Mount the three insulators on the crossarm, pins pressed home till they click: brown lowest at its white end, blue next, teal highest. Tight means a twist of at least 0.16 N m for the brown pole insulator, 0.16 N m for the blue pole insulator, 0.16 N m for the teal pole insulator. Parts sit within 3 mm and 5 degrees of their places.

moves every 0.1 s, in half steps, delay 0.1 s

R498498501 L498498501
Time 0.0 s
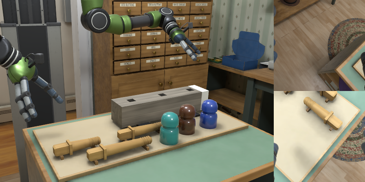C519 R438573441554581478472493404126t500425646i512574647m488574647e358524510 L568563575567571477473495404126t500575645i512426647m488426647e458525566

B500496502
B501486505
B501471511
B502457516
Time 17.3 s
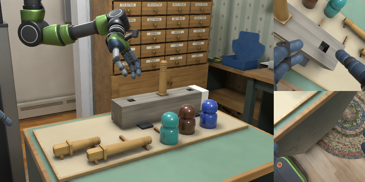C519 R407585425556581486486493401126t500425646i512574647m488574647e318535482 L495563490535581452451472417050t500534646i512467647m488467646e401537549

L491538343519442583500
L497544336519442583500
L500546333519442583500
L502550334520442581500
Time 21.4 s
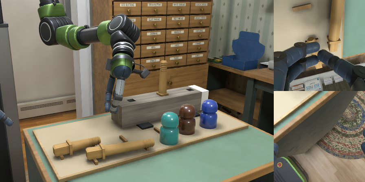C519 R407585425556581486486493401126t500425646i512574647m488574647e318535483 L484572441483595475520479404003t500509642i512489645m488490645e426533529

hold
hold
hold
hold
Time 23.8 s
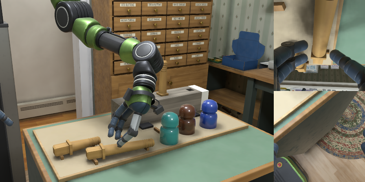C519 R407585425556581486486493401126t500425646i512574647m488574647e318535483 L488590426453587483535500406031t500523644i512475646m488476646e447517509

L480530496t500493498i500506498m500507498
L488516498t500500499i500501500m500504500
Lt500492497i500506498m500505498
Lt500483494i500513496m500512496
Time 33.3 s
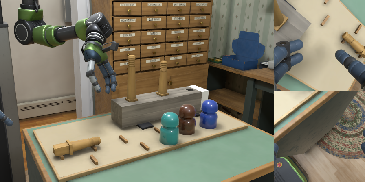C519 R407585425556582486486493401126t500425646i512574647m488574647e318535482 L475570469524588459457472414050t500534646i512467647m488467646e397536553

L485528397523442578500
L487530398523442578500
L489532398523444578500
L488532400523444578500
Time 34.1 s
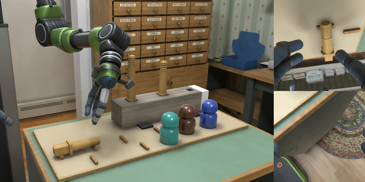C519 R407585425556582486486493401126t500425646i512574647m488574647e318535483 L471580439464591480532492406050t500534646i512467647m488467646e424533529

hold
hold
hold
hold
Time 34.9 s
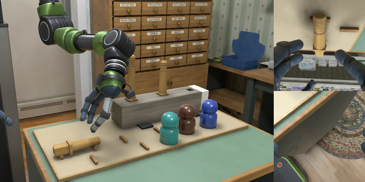C519 R407585425556582486486493401126t500425646i512574647m488574647e318535483 L469583434455587479541500409047t500532646i512468647m488468646e428531524

L470550489t500494498i500505499m500504499
L474546490t500499500i500501500m500501500
L476542491t500496500i500504500m500503500
L478540491t500490501i500511501m500511501
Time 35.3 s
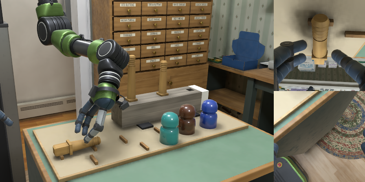C519 R407585425556581486486493401126t500425646i512574647m488574647e318535483 L465590432455587479542500409038t500528645i512473646m488472646e426531524

L478536491t500489500i500512500
L483526495t500496500i500503500m500507500
Lt500494498i500505498m500505498
L494506500t500485494i500512495m500510496
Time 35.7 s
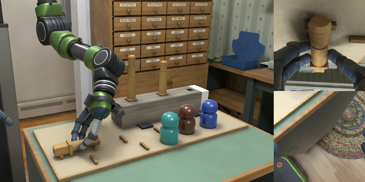C519 R407585425556581486486493401126t500425646i512574647m488574647e318535483 L463596431455587479542500409023t500521646i512480647m488481647e425531524

Lt500476489i500519493m500516494
Lt500476489i500519493m500517494
Lm500517493
L498498501
L498478501
L501454502501502498500
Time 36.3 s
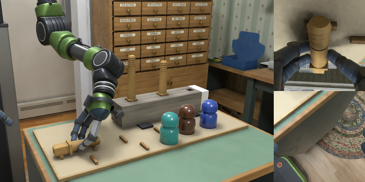C519 R407585425556581486486493401126t500425646i512574647m488574647e318535483 L462596431455587479542500409019t500518644i512482646m488482646e425531524

L519424506500506494500
L545406511500512487500
L586406519498522479500
L623416528496532470500
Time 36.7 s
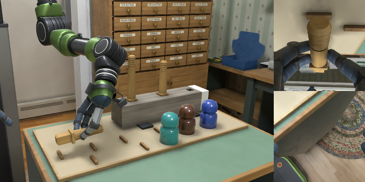C519 R407585425556581486486493401126t500425646i512574647m488574647e318535483 L466586432457588480539498408019t500518644i512482646m488482646e425531524

L647426538495542461500
L659434547493546454500
L659438560490548449500
L655440573487550444500
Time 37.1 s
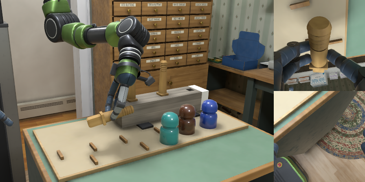C519 R407585425556582486486493401126t500425646i512574647m488574647e318535483 L488575437472595485518490402019t500518644i512482646m488482646e434528521

L650442584484552441500
L645444593481554438500
L641446601480554435500
L639448606478556433500
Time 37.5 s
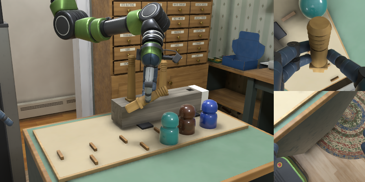C519 R407585425556581486486493401126t500425646i512574647m488574647e318535483 L512567450497598481486480403019t500518644i512482646m488482646e442525523

L636450611477556431500
L632454617475556430500
L627458626474556427500
L621464634474556427500
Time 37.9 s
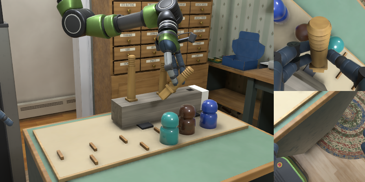C519 R407585425556582486486493401126t500425646i512574647m488574647e318535483 L534559466524591465451480415019t500518644i512482646m488482646e448524530

L607472647474556427500
L587484655474554427500
L550506667474546434500
L515524667476536441500
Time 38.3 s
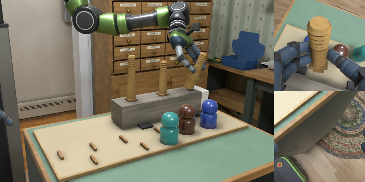C519 R407585425556581486486493401126t500425646i512574647m488574647e318535483 L551556488542571444424493435019t500518644i512482646m488482646e455522540

L488532645480526454500
L478528610487518467500
L482516566
L488508532497504491500
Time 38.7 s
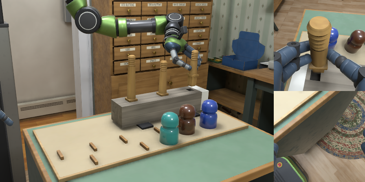C519 R407585425556581486486493401126t500425646i512574647m488574647e318535483 L551560509548554430415507447019t500518644i512482646m488482646e453523551

hold
hold
hold
hold
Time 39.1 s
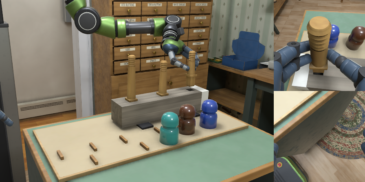C519 R407585425556582486486493401126t500425646i512574647m488574647e318535482 L550561511548552429415508448019t500518644i512482646m488482646e453524552

hold
hold
L498500501500502500500
L499504502500504500500i500519492m500517494
L499508502500506500500
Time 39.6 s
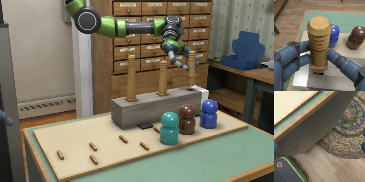C519 R407585425556582486486493401126t500425646i512574647m488574647e318535482 L550561511548552429415508448019t500518644i512482646m488482646e453524552

L499512502499506502500
L499514502499506502500
L498512501
L498512501
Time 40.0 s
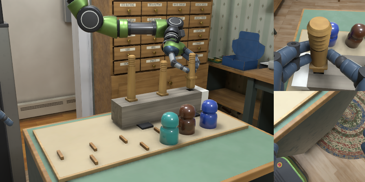C519 R407585425556582486486493401126t500425646i512574647m488574647e318535482 L551563511545552428413507451019t500518644i512482646m488482646e455522553

L498512501
L498514501
L498512501
L496510501
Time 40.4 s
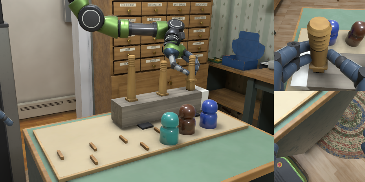C519 R407585425556582486486493401126t500425646i512574647m488574647e318535482 L551565511545552427413507452019t500518644i512482646m488482646e456522553

L496506501
hold
hold
hold
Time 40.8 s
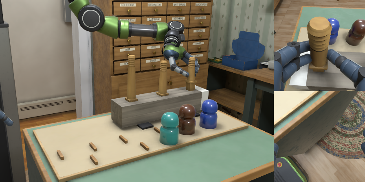C519 R407585425556582486486493401126t500425646i512574647m488574647e318535482 L551567511545552427413507451019t500518644i512482646m488482646e456522553

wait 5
L498498499
L498504499
L498508501
L496512501
L496512501
L496512501
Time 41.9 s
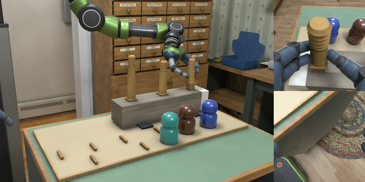C519 R407585425556582486486493401126t500425646i512574647m488574647e318535482 L551568511545552427413507452019t500518644i512482646m488482646e456521553

L498514501
L498518501
L498518499
L498518499
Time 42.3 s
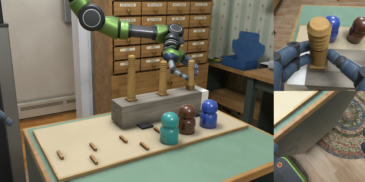C519 R407585425556581486486493401126t500425646i512574647m488574647e318535482 L551570511545552427413507452019t500518644i512482646m488482646e457521553

L498520501
L498522501
L498526501
L498528501
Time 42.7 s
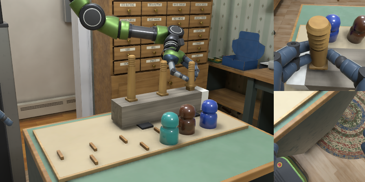C519 R407585425556581486486493401126t500425646i512574647m488574647e318535482 L551571511545551427413508452019t500518644i512482646m488482646e458520553

L498528499
L496526501
L496526501
L496526501
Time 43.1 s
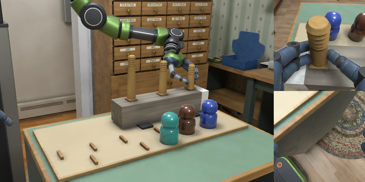C519 R407585425556581486486493401126t500425646i512574647m488574647e318535482 L551574511545551427413507452019t500518644i512482646m488482646e459520553

L498526501
L498530501
L502500501500500500500
L499500502501500502500
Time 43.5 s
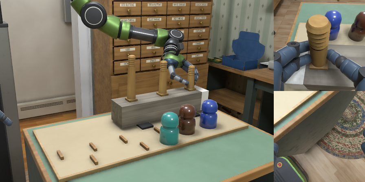C519 R406585425556581486486493401126t500425646i512574647m488574647e318535482 L551574511545551427413508452019t500518644i512482646m488482646e460519553

hold
hold
hold
hold
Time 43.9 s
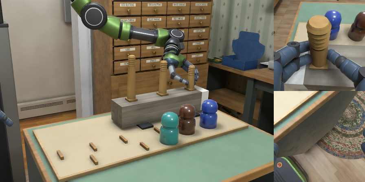C519 R407585425556582486486493401126t500425646i512574647m488574647e318535482 L551574511544551427413507452019t500518644i512482646m488482646e459520553

L496500501t500480491i500516494m500515494
Lt500492497i500507498m500506498
L496498501t500501500i500499500m500499500
L498496501t500502500i500498500m500498500
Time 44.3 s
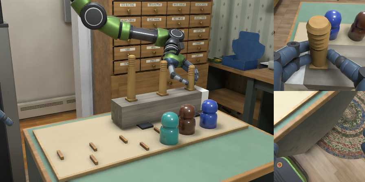C519 R407585425556581486486493401126t500425646i512574647m488574647e318535482 L551574511545551427413507452020t500518644i512481646m488481646e459520553

Lt500503500i500497500m500497500
L494492505t500500499i500500499m500499500
L487484517t500503500i500497500m500497500
L476470531502498501500t500513501i500488500m500488500
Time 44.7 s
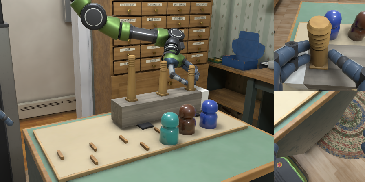C519 R407585425556582486486493401126t500425646i512574647m488574647e318535482 L551574511545552427413507452025t500521644i512479646m488479646e458520553

L467442540501496502500t500522502i500479501m500479501
L462414537505490506500
L465382506505482512500t500512500
L472362467509474517500t500505500
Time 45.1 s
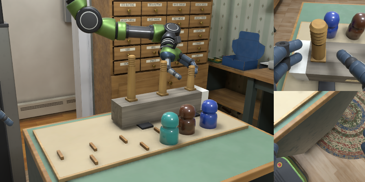C519 R407585425556582486486493401126t500425646i512574647m488574647e318535482 L547567516546553428414507450059t500539646i512463647m488462647e452524554

L480366421513460527500i500498500
L482388386517448534500m500499500
L482440359519436541500
L481492346520430546500
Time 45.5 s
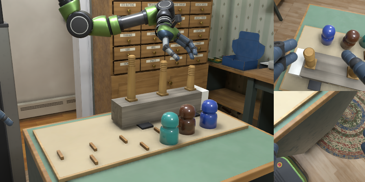C519 R407585425556582486486493401126t500425646i512574647m488574647e318535482 L544549509550564442424501435069t500544646i512458647m488458647e445528549

L482542344522428546500
L483574347522428546500
L484592351522430544500
L485598356521432542500
